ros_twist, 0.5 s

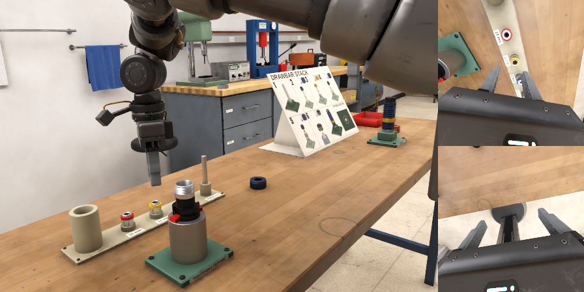R 331 -121 1072, 0 0 -100, 0 -100 0, 110. L 612 249 906, 0 0 -100, 85 -53 0, 46. Base. Camera 46 660 1154, 65 -71 -27, -74 -67 -4

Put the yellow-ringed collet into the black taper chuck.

right_twist: {linear: {x: 0.000, y: 0.000, z: 0.000}, angular: {x: 0.00, y: 0.00, z: 0.00}}
right_gripper: {position: 0.110}
left_twist: {linear: {x: 0.014, y: -0.006, z: -0.046}, angular: {x: 0.00, y: 0.02, z: 0.04}}
left_gripper: {position: 0.046}
cmd_vel: {linear: {x: 0.000, y: 0.000}, angular: {z: 0.000}}
